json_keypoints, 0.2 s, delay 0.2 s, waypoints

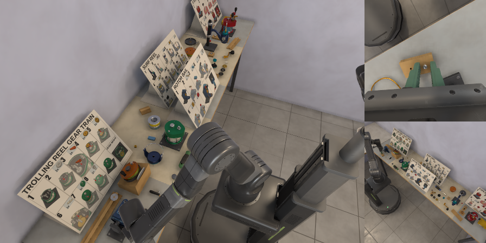R 388 354 832, 0 0 -100, 39 92 0, 20. Base. Camera 150 523 1822, 24 -59 -77, -92 -38 0
{"arm": {"points": [388.9, 354.0, 952.1, 380.5, 336.2, 832.1, 396.2, 372.8, 832.2]}, "base": [0.0, 0.0, 0.000]}

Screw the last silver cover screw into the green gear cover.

{"arm": {"points": [388.2, 354.0, 952.0, 384.3, 344.6, 832.0, 392.2, 362.9, 832.0]}, "base": [0.1, 0.1, 0.000]}
